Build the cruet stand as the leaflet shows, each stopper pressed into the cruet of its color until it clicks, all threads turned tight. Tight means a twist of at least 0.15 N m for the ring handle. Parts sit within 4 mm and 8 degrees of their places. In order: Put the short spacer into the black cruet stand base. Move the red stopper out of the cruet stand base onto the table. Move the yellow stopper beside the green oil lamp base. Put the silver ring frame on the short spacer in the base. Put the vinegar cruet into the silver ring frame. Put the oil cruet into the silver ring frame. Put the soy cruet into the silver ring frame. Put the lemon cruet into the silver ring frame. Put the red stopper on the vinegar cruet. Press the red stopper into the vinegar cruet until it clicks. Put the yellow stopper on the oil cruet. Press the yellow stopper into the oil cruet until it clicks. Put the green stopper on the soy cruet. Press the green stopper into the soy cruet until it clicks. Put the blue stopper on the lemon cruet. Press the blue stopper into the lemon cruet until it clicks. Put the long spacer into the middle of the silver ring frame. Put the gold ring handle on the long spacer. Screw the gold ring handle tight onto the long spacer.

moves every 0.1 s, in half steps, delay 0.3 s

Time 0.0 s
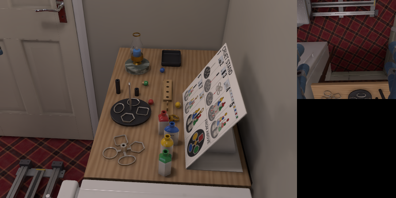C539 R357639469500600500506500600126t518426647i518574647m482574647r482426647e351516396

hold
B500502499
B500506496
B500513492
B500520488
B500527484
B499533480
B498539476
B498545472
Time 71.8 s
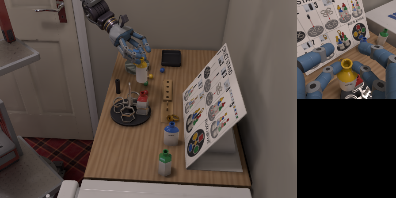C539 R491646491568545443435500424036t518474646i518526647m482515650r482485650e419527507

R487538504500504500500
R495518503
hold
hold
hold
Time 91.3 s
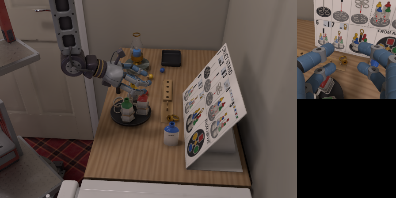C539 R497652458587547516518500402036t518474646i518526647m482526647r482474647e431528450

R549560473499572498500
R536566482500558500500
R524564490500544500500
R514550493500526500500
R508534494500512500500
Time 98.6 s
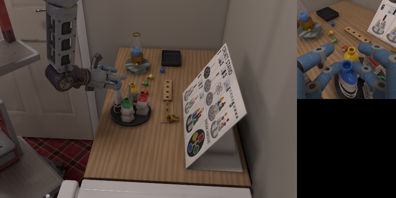C539 R469666485564545563570500429036t518474646i518526647m482515649r482485649e438543443

R500512500
R500512500
R500510500
R500512500
R500512500
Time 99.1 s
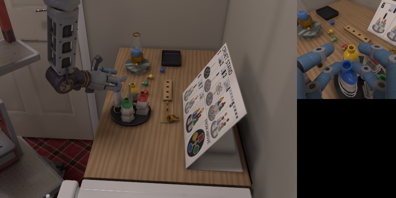C539 R469668485564545563570500429036t518474646i518526647m482515649r482485649e439545443

R500512500
R500510500
R499510498
R500512500
R500512500
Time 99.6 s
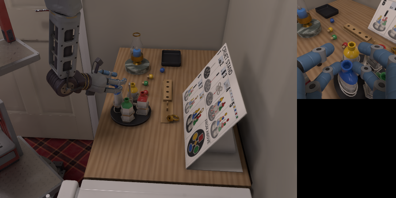C539 R469671485564545563570500429036t518474646i518526647m482515649r482485649e440548443

R500512500
R500510500
R500512500
R500512500
R499512498
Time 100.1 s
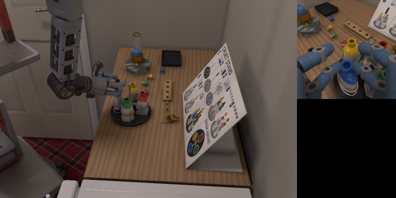C539 R469673485564545563570500429036t518474646i518526647m482515649r482485649e441551442

R500510500
R500510500
R500512500
hold
R500498500
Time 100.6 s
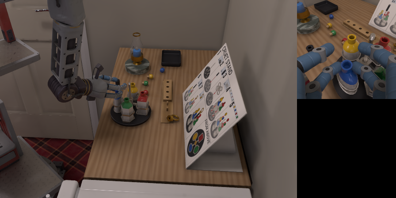C539 R469676485564545563570500429036t518474646i518526647m482515649r482485649e442554442

hold
hold
hold
hold
hold
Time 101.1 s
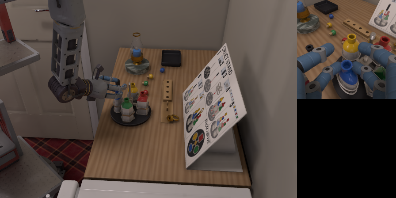C539 R469677485564545563570500429036t518474646i518526647m482515649r482485649e443555442

Rm500507500r500492500
Rm500513500r500486500
Rm500515500r500485500
Rr500489499
Rm500502499r500499499
Rm500497498r500503498
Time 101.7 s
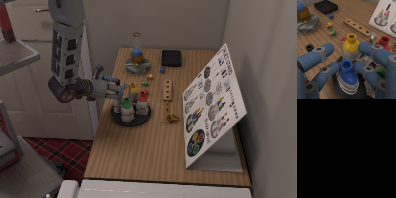C539 R469677485564545563570500429036t518474646i518526647m482519649r482481649e443555442

Rm500495498r500504498
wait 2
R500490500m500501499r500499499
R501476502498500501500r500499500
R507452505491500504500
R517430512481500507500m500501500
